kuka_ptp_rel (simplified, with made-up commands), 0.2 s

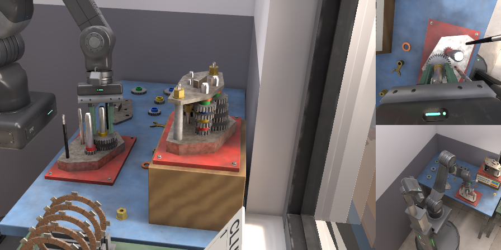R joints 11 33 113 -22 29 79, 426 -177 83, 6 -19 -98, -95 -31 0, 32. Torso joints 472. Base. Camera 748 -1104 566, -10 90 -44, 99 12 3

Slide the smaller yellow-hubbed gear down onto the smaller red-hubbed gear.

PTP_REL {A1 -0.19, A2 -4.25, A3 -1.69, A4 3.13, A5 5.63, A6 -3.53}
